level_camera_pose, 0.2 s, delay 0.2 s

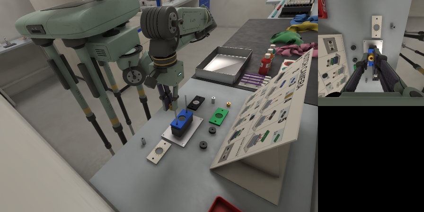R -13 339 405, 0 100 -1, -80 1 60, 13. Base. Camera 532, -10 64 76, 99 16 0
R497585351500600499420501560013 B500500500

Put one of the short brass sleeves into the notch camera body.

R499588358500600500420500560009
